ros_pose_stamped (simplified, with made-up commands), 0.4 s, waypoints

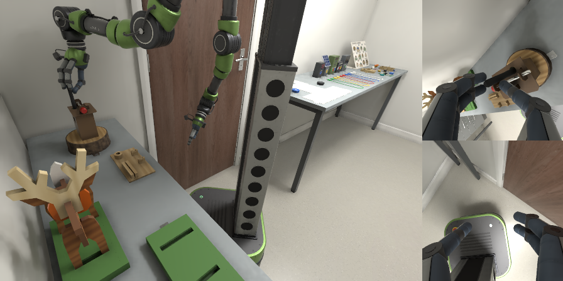R 231 -202 651, 32 5 -95, -7 -99 -7, 70, tips 0 -44 145, 12 43 146, -12 43 146. L 614 145 1042, -1 65 -76, 0 -76 -65, 21, tips 0 20 145, 12 -19 147, -12 -18 147. Base. Camera 49 871 1312, 5 -85 -52, -99 -9 5
right_pose: {position: {x: 0.2309, y: -0.2016, z: 0.6512}, orientation: {x: -0.986, y: 0.041, z: -0.161, w: 0.030}}
right_gripper: {position: 0.0696}
right_thumb: {thumb_x: 0.0000, thumb_y: -0.0439, thumb_z: 0.1452}
right_index: {index_x: 0.0115, index_y: 0.0428, index_z: 0.1463}
right_middle: {middle_x: -0.0115, middle_y: 0.0430, middle_z: 0.1462}
left_pose: {position: {x: 0.6137, y: 0.1455, z: 1.0415}, orientation: {x: -0.938, y: 0.000, z: 0.003, w: 0.346}}
left_gripper: {position: 0.0206}
left_thumb: {thumb_x: 0.0000, thumb_y: 0.0196, thumb_z: 0.1454}
left_index: {index_x: 0.0115, index_y: -0.0186, index_z: 0.1465}
left_middle: {middle_x: -0.0115, middle_y: -0.0178, middle_z: 0.1467}
base: {forward: 0.0000, left: 0.0000, turn_left: 0.000}

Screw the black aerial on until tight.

right_pose: {position: {x: 0.2308, y: -0.2012, z: 0.6510}, orientation: {x: -0.986, y: 0.041, z: -0.161, w: 0.030}}
right_gripper: {position: 0.0712}
right_thumb: {thumb_x: 0.0000, thumb_y: -0.0441, thumb_z: 0.1452}
right_index: {index_x: 0.0115, index_y: 0.0431, index_z: 0.1463}
right_middle: {middle_x: -0.0115, middle_y: 0.0427, middle_z: 0.1461}
left_pose: {position: {x: 0.6132, y: 0.1455, z: 1.0425}, orientation: {x: -0.936, y: -0.071, z: 0.026, w: 0.343}}
left_gripper: {position: 0.0205}
left_thumb: {thumb_x: 0.0000, thumb_y: 0.0204, thumb_z: 0.1452}
left_index: {index_x: 0.0115, index_y: -0.0184, index_z: 0.1466}
left_middle: {middle_x: -0.0115, middle_y: -0.0181, middle_z: 0.1468}
base: {forward: 0.0004, left: -0.0002, turn_left: -0.001}
